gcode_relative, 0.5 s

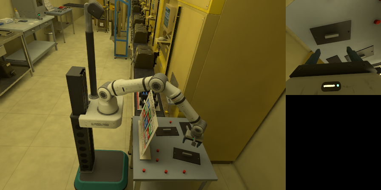R 673 -234 137, 6 21 -98, -94 33 1, 89. Base. Camera 209 -997 1048, 9 82 -56, 99 -3 10

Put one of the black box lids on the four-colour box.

G91 G1 X8.3 Y-5.8 Z-52.3 A-0.2 B0.2 C4.2 S92.8
